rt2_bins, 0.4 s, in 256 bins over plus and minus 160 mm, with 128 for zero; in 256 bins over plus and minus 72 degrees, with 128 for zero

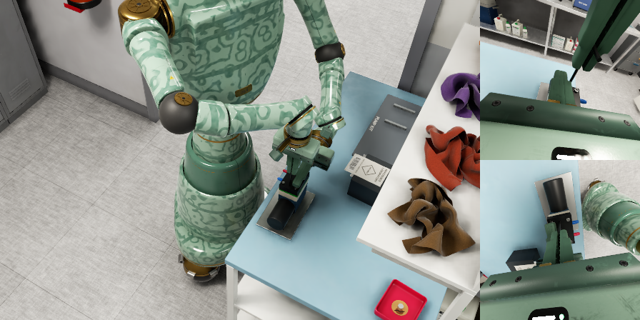R 444 -46 192, 0 0 -100, -89 -46 0, 3. L 461 -38 145, 42 -86 -29, -89 -45 4, 0. Base. Camera 1084 -664 1296, -52 36 -77, 56 83 1

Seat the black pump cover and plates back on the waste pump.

0 128 128 128 128 128 128 255 128 128 128 128 128 128 254 128 128 128
